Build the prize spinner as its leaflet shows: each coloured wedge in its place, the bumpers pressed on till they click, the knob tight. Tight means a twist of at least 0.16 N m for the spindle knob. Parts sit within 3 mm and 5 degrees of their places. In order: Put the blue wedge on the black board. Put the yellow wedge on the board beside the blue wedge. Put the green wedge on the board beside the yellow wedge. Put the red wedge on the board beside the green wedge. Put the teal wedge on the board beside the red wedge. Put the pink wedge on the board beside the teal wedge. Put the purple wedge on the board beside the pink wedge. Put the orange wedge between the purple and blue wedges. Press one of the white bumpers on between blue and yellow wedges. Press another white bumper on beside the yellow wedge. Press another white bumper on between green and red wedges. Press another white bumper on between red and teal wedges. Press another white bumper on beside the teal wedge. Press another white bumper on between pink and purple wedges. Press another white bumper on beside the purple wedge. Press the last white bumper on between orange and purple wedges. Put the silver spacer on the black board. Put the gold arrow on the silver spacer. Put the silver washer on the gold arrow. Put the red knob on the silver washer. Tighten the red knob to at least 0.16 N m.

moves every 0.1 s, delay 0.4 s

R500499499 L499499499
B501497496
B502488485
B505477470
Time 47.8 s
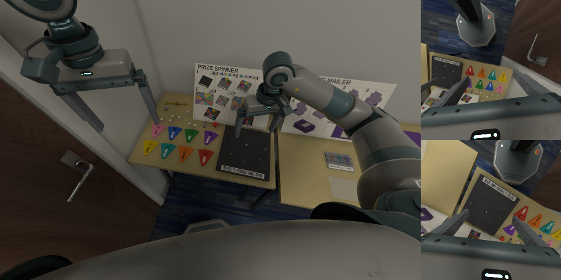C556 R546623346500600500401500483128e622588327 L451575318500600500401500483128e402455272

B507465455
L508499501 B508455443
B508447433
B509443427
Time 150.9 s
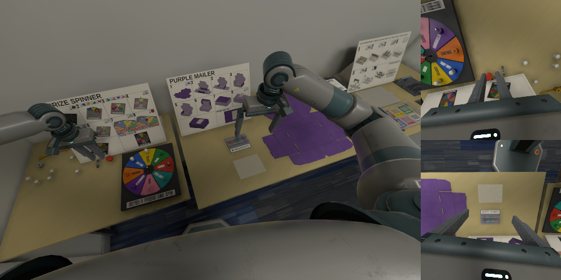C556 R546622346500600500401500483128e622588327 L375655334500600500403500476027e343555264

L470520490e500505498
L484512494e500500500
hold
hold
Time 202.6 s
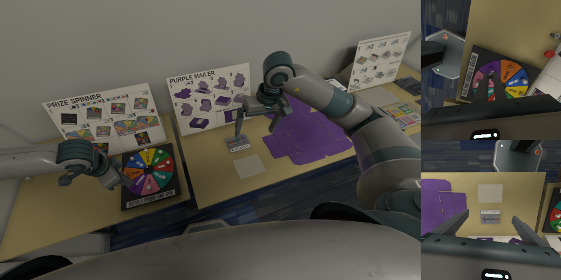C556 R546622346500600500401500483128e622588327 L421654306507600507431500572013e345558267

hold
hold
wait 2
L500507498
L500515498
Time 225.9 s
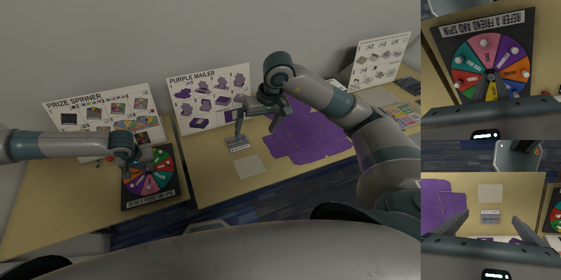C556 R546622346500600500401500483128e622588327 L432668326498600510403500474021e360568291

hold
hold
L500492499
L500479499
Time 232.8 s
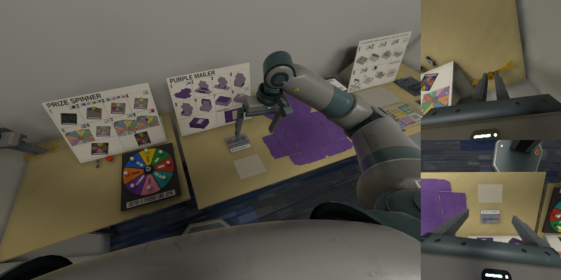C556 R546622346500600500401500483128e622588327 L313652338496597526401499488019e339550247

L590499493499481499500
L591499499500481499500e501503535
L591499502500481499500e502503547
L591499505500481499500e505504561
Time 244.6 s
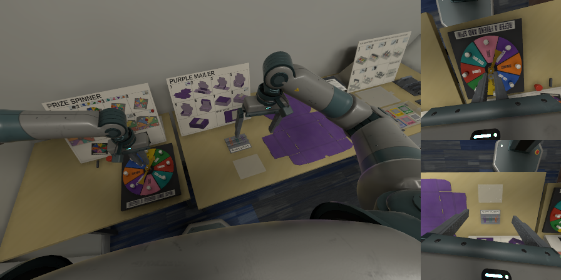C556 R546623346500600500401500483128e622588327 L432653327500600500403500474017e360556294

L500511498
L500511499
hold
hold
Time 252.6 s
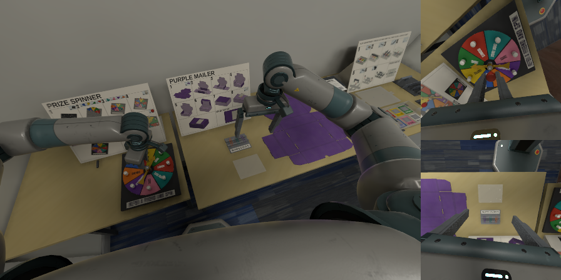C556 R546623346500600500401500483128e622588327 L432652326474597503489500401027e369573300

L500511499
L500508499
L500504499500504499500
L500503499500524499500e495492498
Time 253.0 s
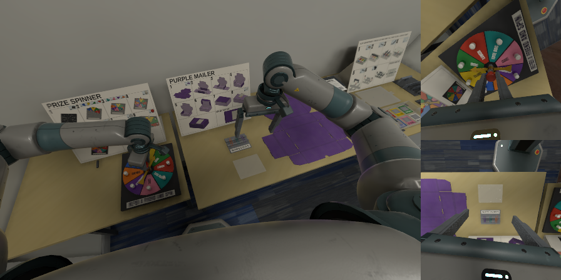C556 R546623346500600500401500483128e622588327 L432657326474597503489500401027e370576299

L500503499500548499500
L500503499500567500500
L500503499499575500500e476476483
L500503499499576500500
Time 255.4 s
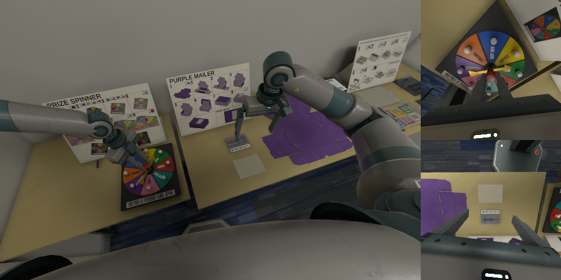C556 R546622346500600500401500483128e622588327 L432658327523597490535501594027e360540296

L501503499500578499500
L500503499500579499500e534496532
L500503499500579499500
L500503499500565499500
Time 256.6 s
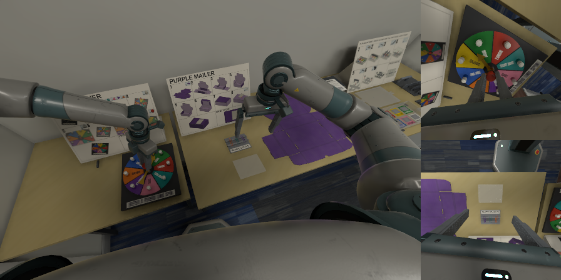C556 R546623346500600500401500483128e622588327 L432659327483597481578501437027e377547313

L500500499
L500498499500496500500
L500498498501476500500e492500494
L500499499502452499500
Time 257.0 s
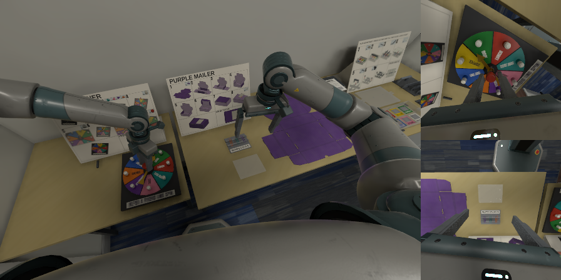C556 R546623346500600500401500483128e622588327 L432660326484597480578501437039e378547313

L500499499503433499500e474507477
L499499499504425499500
L499499499504424500500e470507470
L500500499504425501500
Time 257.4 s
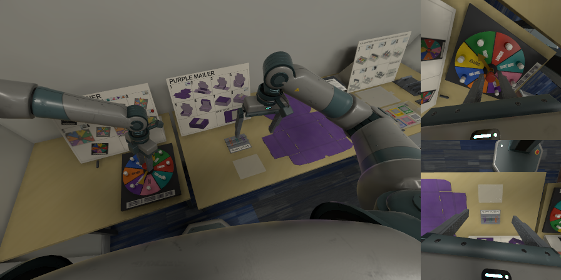C556 R546622346500600500401500483128e622588327 L432660326486597479585501448039e377547312

L500499499503427501500e471515466
L501499499503428502500e471533460
L501499499502429502500e472549454
L500499499502429503500e478561452
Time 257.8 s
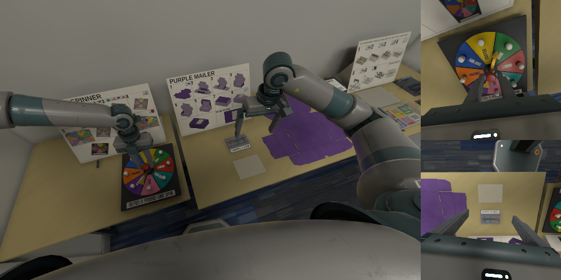C556 R546623346500600500401500483128e622588327 L432660326505598480596501527039e368550304

L498499499501430503500e485557457
L498499499501431504500
L499499500500431504500
L500499500499432504500
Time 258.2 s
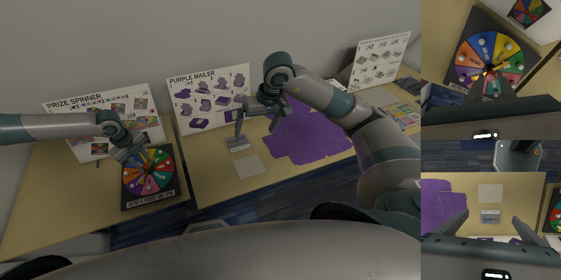C556 R546622346500600500401500483128e622588327 L432659326515598491547501588039e358557291

L501499500499432503500
L501500499498431503500
L501500498498430502500
L500499499497429502500
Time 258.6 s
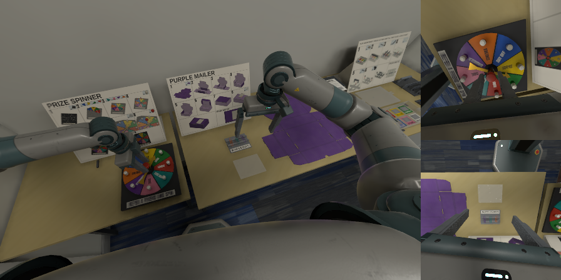C556 R546622346500600500401500483128e622588327 L432659327513599503471501596039e354572280

L500499499497428501500e511518506
L500499499496426500500
L501499499496424499500
L500499499496423499500
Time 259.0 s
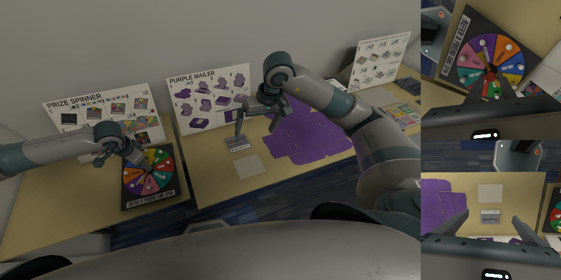C556 R546622346500600500401500483128e622588327 L432659327505600508412501547039e356579279

L500499499497423498500e510519500
L500499498497422498500
L500499499498422497500
L501499499499437498500
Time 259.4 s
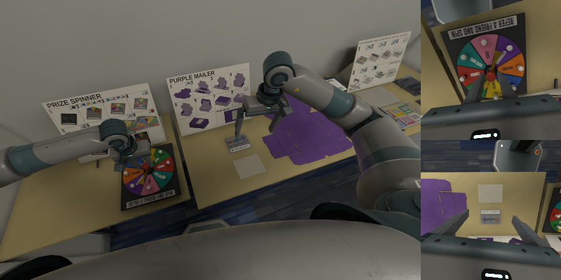C556 R546622346500600500401500483128e622588327 L432659327499600505406501466039e359585280

L500499499500461499460
hold
L500499499
hold
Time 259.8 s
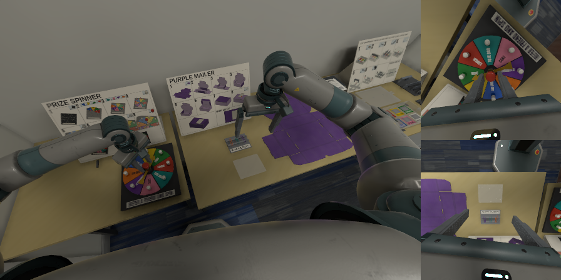C556 R546622346500600500401500483128e622588327 L432659326500600501466500406039e361591279

hold
L500499499500516500500
L500499499500539500500e496487505
L500499499500561500500
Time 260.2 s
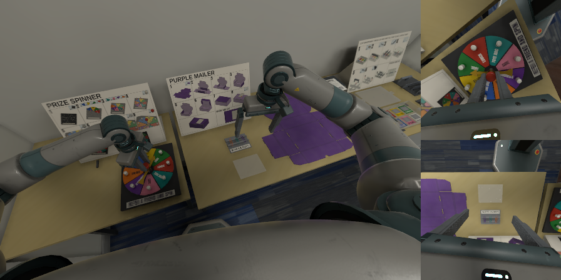C556 R546622346500600500401500483128e622588327 L432659326500600500488500401028e362594278

L500499499500572500500
L500499499500576500500
L500499499500578500500e495481509
L500499499500578500500
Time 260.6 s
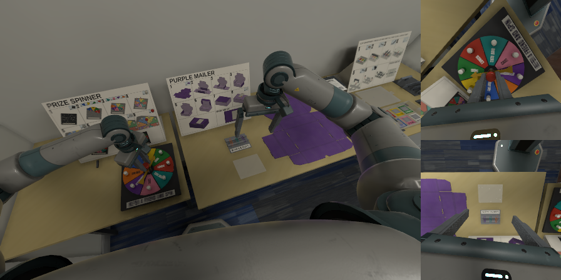C556 R546622346500600500401500483128e622588327 L432659326500600500466500406028e362593278

L500500499500578500500
L500500499500578500500
L500500499500578500500e499482510
L500500499500578500500
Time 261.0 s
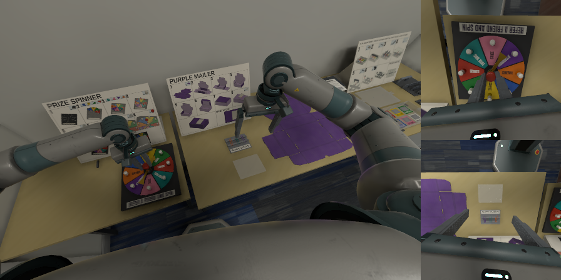C556 R546623346500600500401500483128e622588327 L432659327500600500407500464027e360587281

L500500499500578500500
L500500499500578500500
L500500499500578500500
L501500499500578500500e501483511
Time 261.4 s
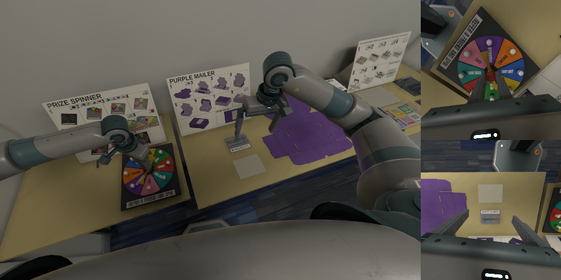C556 R546622346500600500401500483128e622588327 L432659327500600500413500549027e359581283

L501500499500578500500
L501500499500578500500
L501500499500578500500
L501500499500578500500
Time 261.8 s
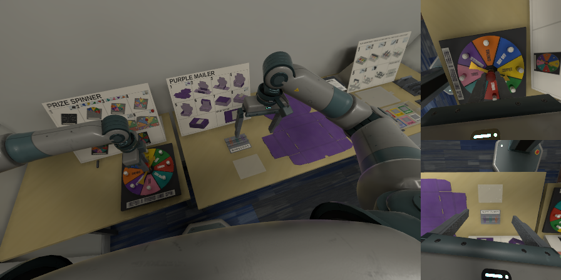C556 R546623346500600500401500483128e622588327 L432659327500600500482500598027e359576286

L501500499500578500500
L501500499500578500500e503483510
L501500498500578500500
L501500498500578500500
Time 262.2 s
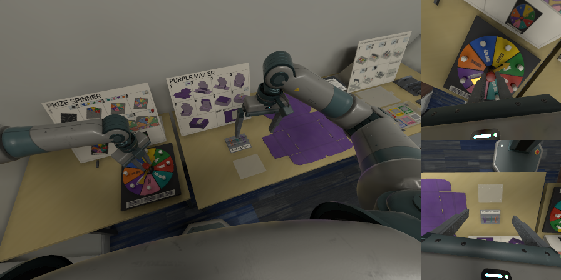C556 R546622346500600500401500483128e622588327 L432659327500600500565500576027e359570289

L500500498500578500500
L500500498500563500500
L500500498500539500500
hold
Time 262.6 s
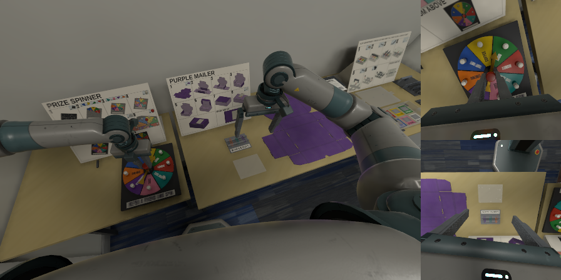C556 R546622346500600500401500483128e622588327 L432659327500600500600500499027e359565292

hold
hold
hold
L500500499500500500515
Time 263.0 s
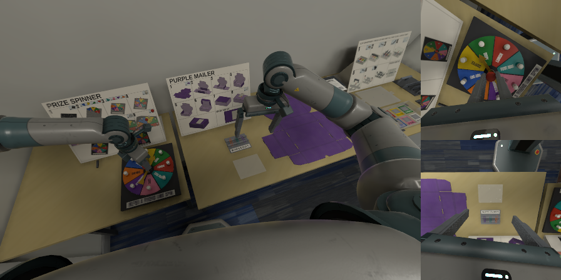C556 R546622346500600500401500483128e622588327 L432659326500600501579501439028e360561293

L500500499500500500512
L500499499
hold
L500499499500494500500
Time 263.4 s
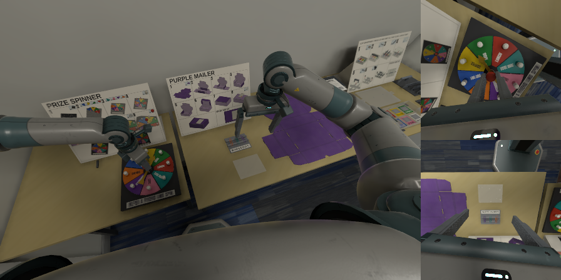C556 R546622346500600500401500483128e622588327 L432659326500600501577501437028e360560293

L500499499500473500500
L500499499500450500500e501509498
L500499499500432500500
L500500499500425500500
L500499500500422500500
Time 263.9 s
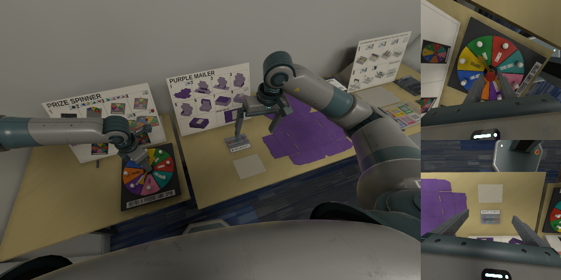C556 R546622346500600500401500483128e622588327 L432659326500600500578500437040e360561293

L501500499500422500500
L501499499500422500500
L501499499500422500500e500515494
L500499499500422501500
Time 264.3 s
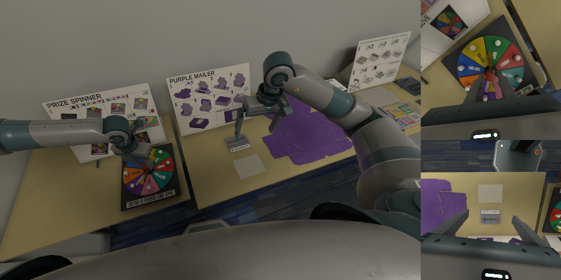C556 R546622346500600500401500483128e622588327 L432659326500600500600500496040e359564292

L500499499500422500500
L500500499500422500500
L500500499500422500500
L500500499500422500500e502515494
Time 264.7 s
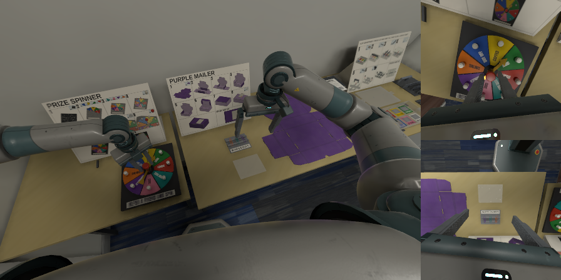C556 R546622346500600500401500483128e622588327 L432659326500600500567500575040e359570289

L500499499500422500500
L500499499500422500500
L500499499500422500500
L500500499500422500500
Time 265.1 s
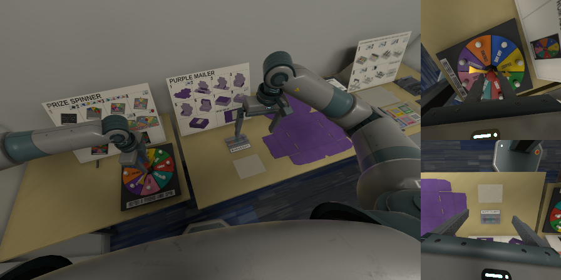C556 R546622346500600500401500483128e622588327 L432659326500600500485501599040e359575286

L500499500500422500500e503516494
L500500499500422500500
L500499499500422500500
L500499499500422500500
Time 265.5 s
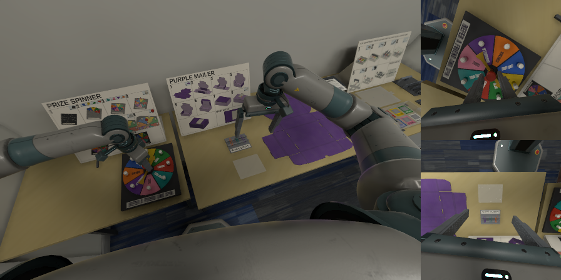C556 R546622346500600500401500483128e622588327 L432659326501600500414501551040e359580283

L500499499500422500500e506517494
L500500499500422500500
L500500499500428500500
L501500499500449500500
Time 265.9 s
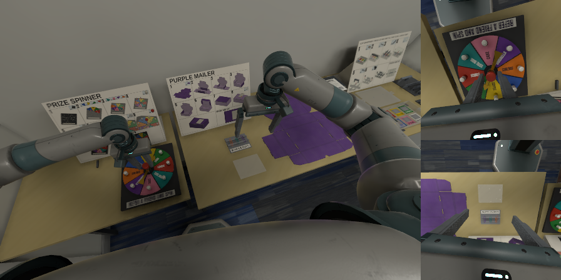C556 R546622346500600500401500483128e622588327 L432659326501600500406501466040e360586281

L501499499500473500460
hold
L500499499
hold
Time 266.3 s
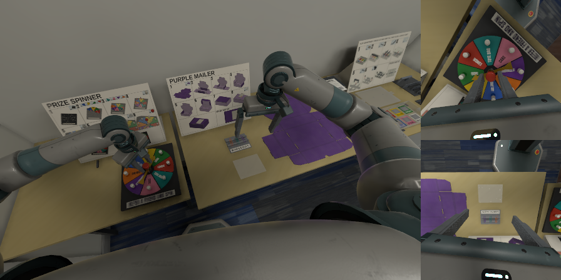C556 R546622346500600500401500483128e622588327 L432659326500600500465500406040e362592278

L500499499501505500500
L500499499501526500500
L500499499501550500500e496485507
L500499499501568500500
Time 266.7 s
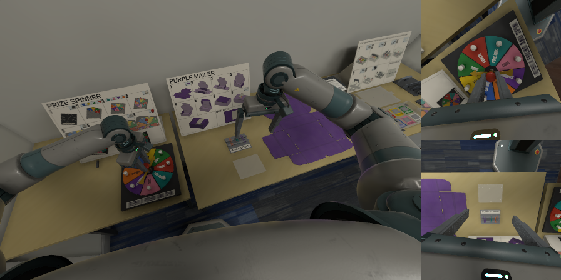C556 R546622346500600500401500483128e622588327 L432659326500600500488500401028e362594278

L500499499501575500500
L500499499501577500500
L500499500501578500500
L500499500500578500500e497481510
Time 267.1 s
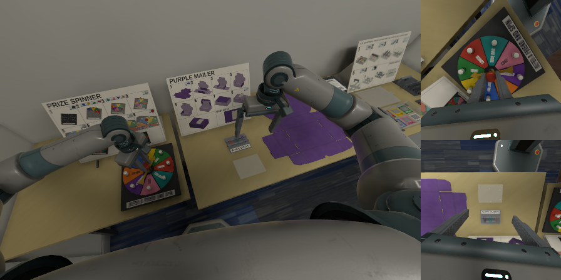C556 R546622346500600500401500483128e622588327 L432659326500600500466500406028e362592278

L500499500500578500500
L501499500500578500500
L501499500500578499500
L501499500500578499500e498482509
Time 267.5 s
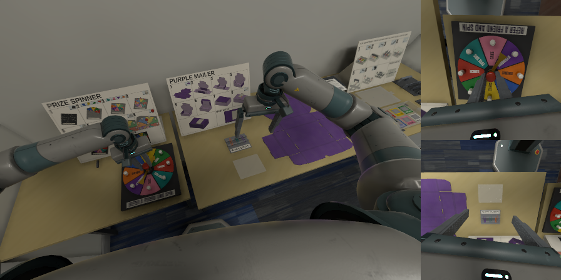C556 R546622346500600500401500483128e622588327 L432659326500600500407500464028e360586281

L501499499500578499500
L501499499500578499500
L501499499500578500500
L501499499500578500500
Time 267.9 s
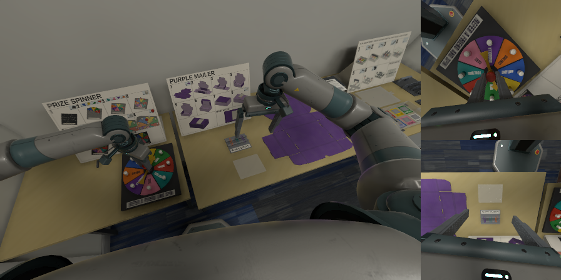C556 R546623346500600500401500483128e622588327 L432659327500600500413500549028e359581284

L501499499500578500500e502483511
L501499499500578500500
L501499499499578500500
L501499499499578500500
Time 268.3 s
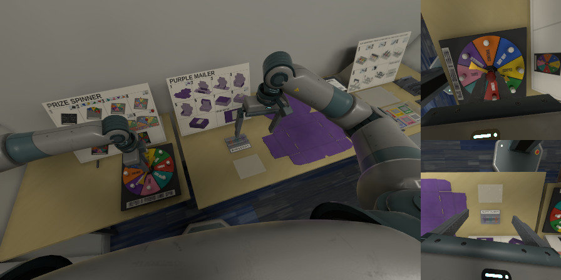C556 R546622346500600500401500483128e622588327 L432659326500600500482500598028e359575286

L501499498499578500500
L501499498500578500500e503482510
L501499498500578500500
L501499498500578500500
